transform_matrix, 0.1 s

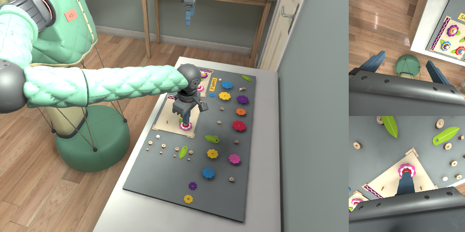R 752 -374 52, 1 0 -100, -44 -90 -1, 0. L 667 177 209, 0 0 -100, 0 -100 0, 110. Camera 839 -1006 739, -14 68 -72, 98 21 0
right matrix: 0.896 -0.444 0.010 0.752 -0.444 -0.896 0.001 -0.374 0.008 -0.005 -1.000 0.052; gripper: 0.000
left matrix: 1.000 0.001 0.001 0.667 0.001 -1.000 0.000 0.177 0.001 0.000 -1.000 0.209; gripper: 0.110

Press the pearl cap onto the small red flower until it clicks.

right matrix: 0.896 -0.444 0.005 0.752 -0.444 -0.896 0.002 -0.374 0.004 -0.005 -1.000 0.036
left matrix: 1.000 0.001 0.000 0.667 0.001 -1.000 -0.001 0.177 0.000 0.001 -1.000 0.209
